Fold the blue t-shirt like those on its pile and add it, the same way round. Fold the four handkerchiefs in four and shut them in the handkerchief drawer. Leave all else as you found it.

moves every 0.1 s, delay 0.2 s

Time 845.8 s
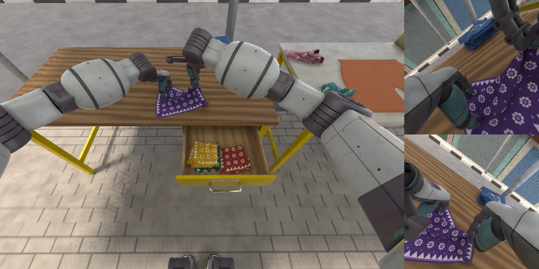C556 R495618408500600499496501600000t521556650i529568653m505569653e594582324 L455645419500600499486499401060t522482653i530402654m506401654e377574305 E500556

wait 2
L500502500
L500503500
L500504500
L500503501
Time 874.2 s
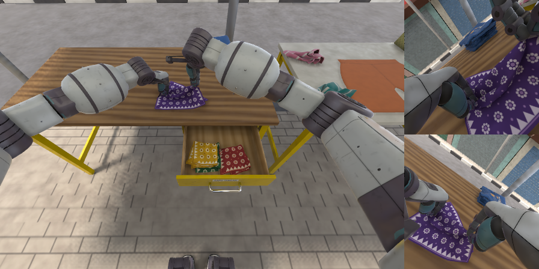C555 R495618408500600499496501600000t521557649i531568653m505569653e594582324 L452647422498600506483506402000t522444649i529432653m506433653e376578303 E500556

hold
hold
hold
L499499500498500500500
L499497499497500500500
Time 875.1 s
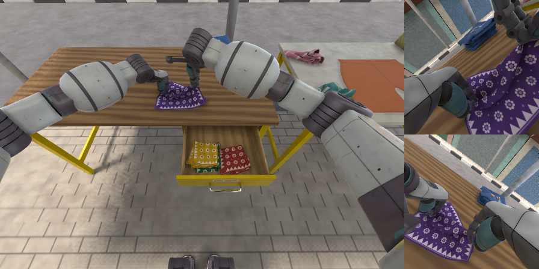C556 R495618408500600499496501600000t521558649i531568653m505569653e594582324 L452645421499600502483502402000t521444649i529432653m506433653e376577303 E500556

L499494500498500500500
hold
L500500500
hold
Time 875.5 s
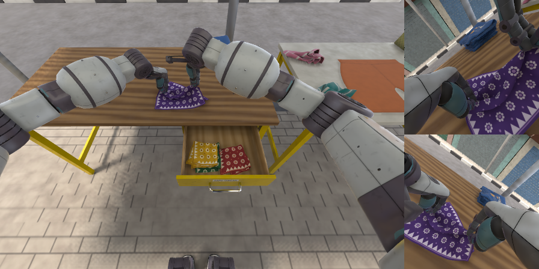C556 R495618408500600499496501600000t521558649i531568653m505569653e594582324 L452642421500600499483499402000t521444649i529432653m506433653e376575304 E500556

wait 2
R500500500 L498494498
R500499500 L496488496501499499500m500505498
L494484494501498499500
L495486493
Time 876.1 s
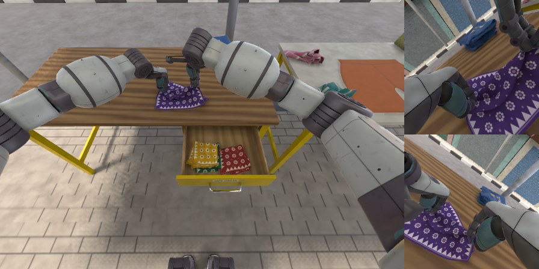C556 R495618408500600499496501600000t521558649i531568653m505569653e594582324 L452641420499600499483499402000t521444649i529432653m506433653e376574304 E500556

R500499500 L494485494500499500500
L494485495500499500500e492491497
R501497500 L495485494500498500500e492490497
R501496500 L496484493500498500500
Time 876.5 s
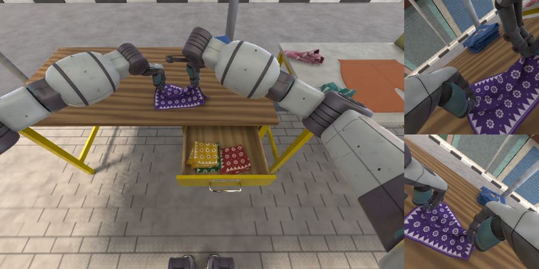C556 R495618408500600499496501600000t521558649i531568653m505569653e594582324 L450635418500600500485500401000t521444649i529432653m506433653e372572302 E500556

R501495500 L495484493500497500500
R501496500 L495485492499497500500
R501496500 L495485492
R501495501 L496484493500498500500
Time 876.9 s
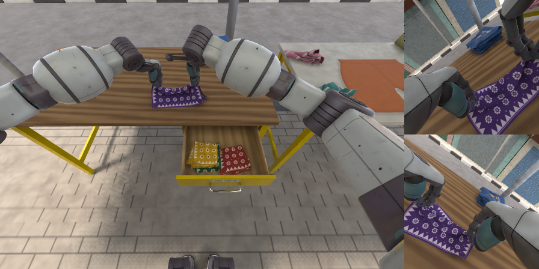C556 R495616408500600499496501600000t521558649i531568653m505569653e595581324 L447628415500600501488501401000t521444649i529432653m506433653e369569300 E500556

R501495499 L497485493500498500500
R500494498 L499486493
R500494498 L499487494499499500500
R500493499 L499487494
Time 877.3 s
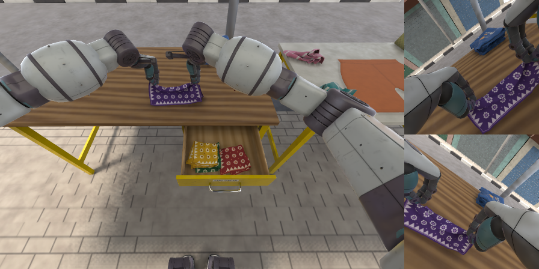C556 R495614408500600499496501600000t521558649i531568653m505569653e595581324 L446622412500600501491501400000t521444649i529432653m506433653e366566298 E500556

R501493498 L499487494500499500500
R501493498501499500500 L499486493500498500500
R500494498 L499487493e496491498
R500494498 L499487494
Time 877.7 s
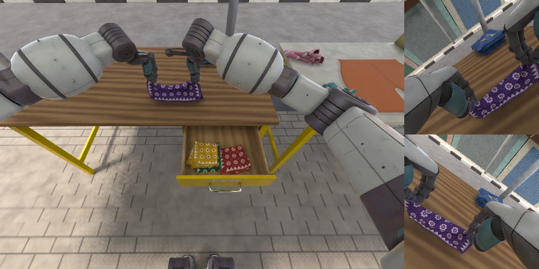C556 R496612407500600499496501600000t521558649i531568653m505569653e595580325 L445616409501600500492500400000t521444649i529432653m506433653e364564297 E500556

L499492496
hold
hold
hold
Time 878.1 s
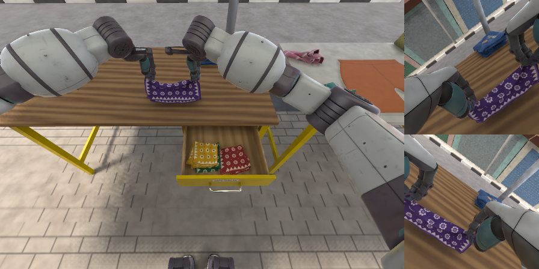C556 R496610407500600500495500600000t521558649i531568653m505569653e596579325 L445612407501600500494500400000t521444649i529432653m506433653e363562296 E500556

hold
hold
R500499499
hold
